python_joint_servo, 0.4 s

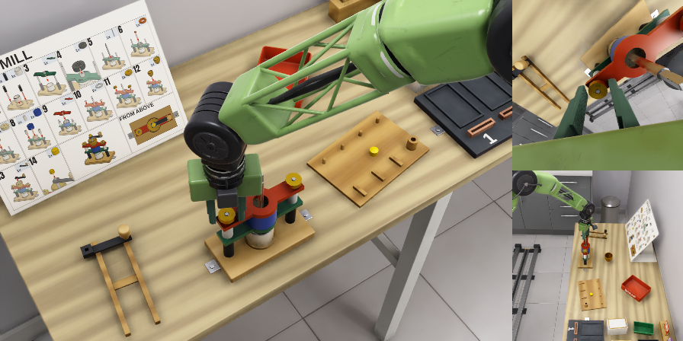R joints -11 46 89 0 45 64, 928 173 136, 0 0 -100, -80 -60 0, 36. Torso joints 664. Base. Camera 576 704 1099, 30 -53 -79, -87 -50 1
arm.servo_j([-0.197, 0.801, 1.558, 0.000, 0.782, 1.118])
arm.gripper.move(0.036)
torso.move(0.664)
base.move(0.000, 0.000, 0.000)

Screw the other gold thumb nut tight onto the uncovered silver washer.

arm.servo_j([-0.197, 0.801, 1.558, 0.000, 0.782, 0.450])
